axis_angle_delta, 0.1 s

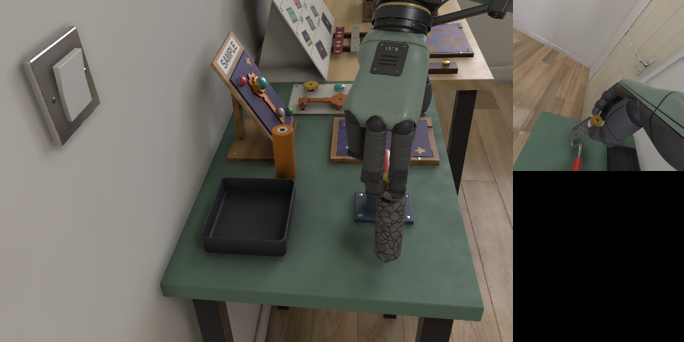R 602 55 166, -1 0 -100, 38 93 0, 23, tips 20 35 149, 30 77 150, 7 77 149, -13 52 67. Base. Camera 688 538 530, 13 -80 -58, -99 -9 -10

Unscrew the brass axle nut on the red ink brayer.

position: 0.0 0.1 0.0; rotation: 0.01 -0.03 -1.00 20.2; gripper: 2.3; thumb: 0.0 0.0 0.0; index: 0.0 -0.1 0.0; middle: 0.0 0.0 0.0; ring: 0.0 -0.1 0.0
base: 0.0 0.0 0.0
